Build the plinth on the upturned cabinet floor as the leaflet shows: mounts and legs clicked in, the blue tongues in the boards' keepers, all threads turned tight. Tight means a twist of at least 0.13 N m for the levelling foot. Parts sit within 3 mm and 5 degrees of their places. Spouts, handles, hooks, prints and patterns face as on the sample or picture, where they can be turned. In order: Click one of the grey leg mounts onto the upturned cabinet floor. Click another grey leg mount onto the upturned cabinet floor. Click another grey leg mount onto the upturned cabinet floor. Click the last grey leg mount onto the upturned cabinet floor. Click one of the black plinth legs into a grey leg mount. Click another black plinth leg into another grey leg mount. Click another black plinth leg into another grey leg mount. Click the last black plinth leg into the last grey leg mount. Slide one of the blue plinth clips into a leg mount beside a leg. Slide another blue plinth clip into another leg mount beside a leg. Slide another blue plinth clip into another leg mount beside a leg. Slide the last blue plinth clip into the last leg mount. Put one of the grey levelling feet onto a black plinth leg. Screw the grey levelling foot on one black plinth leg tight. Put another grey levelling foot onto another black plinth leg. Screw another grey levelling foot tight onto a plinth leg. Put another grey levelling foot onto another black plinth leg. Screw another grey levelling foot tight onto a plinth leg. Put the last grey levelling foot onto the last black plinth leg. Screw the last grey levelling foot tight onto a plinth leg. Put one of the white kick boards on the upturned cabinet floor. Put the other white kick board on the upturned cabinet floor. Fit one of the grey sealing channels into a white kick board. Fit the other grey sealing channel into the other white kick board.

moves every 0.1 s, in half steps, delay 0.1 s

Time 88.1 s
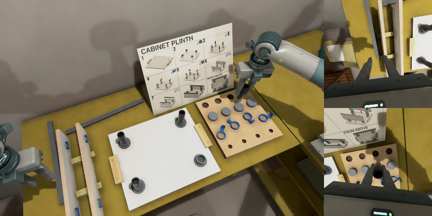C557 R584677379501600501600499503028e655626335 L403664288500600500593500538045e386595204

R417496380
R417498378e468496518 Le501500504
R417498380e461496522
R417498380e450492526
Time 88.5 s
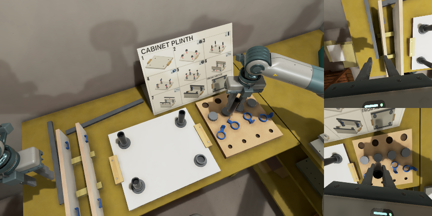C557 R573677363501600501600499503028e652626336 L403664288500600500593500538045e386596204

R415498380
R415498380
R417498380
R417500380
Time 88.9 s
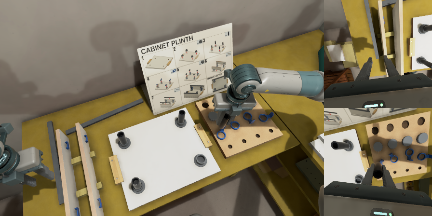C557 R559676344501600501600499503028e643624341 L403664288500600500593500538045e386596204

R417504379
R418508383e391494532
R426518393e396500527
R440528408e404504519
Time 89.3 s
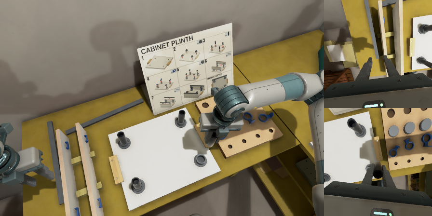C557 R543678323501600501600499503028e623623348 L403664288500600500593500538045e386595204

R460536437
R479534465500500502500
R493522484
hold
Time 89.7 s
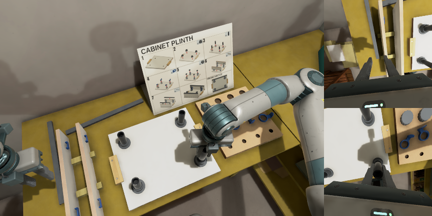C557 R538683315500600500600500503028e615624349 L402664288500600500593500538045e386596204

hold
R500500498
hold
hold
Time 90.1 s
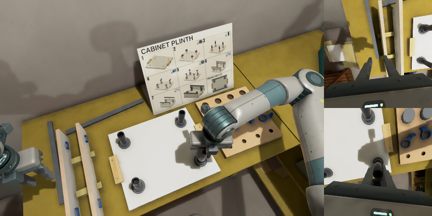C557 R538684314500600500600500503028e614626349 L403664288500600500593500538045e386596204

R502506500
R504512501
R504516501
R504518501
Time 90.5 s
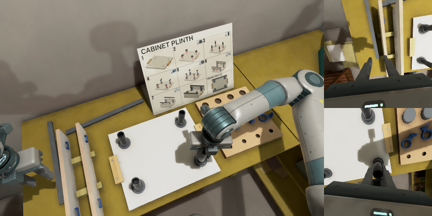C557 R538685315500600500600500503028e614626349 L403664288500600500593500538045e386596204

R502522498
R502524498
R502522498
R502520498
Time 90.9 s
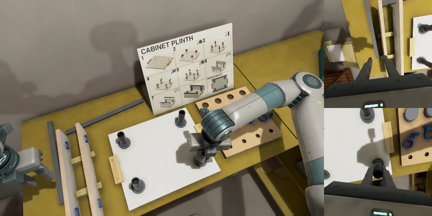C557 R538689315500600500600500503028e615630349 L403664288500600500593500538045e386596204

hold
hold
hold
hold
R500500500500500500512
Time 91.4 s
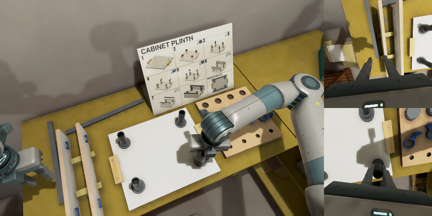C557 R538691315500600500600500503028e615631349 L403664288500600500593500538045e386596204

hold
hold
hold
hold
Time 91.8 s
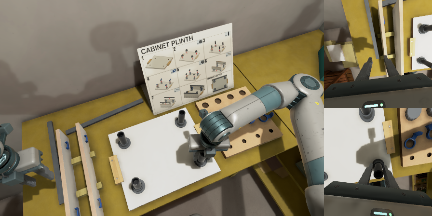C557 R538691315500600500600500503040e615631349 L403664288500600500593500538045e386596204

R504490499
R502480498
R502462498
R502444498
R503432496
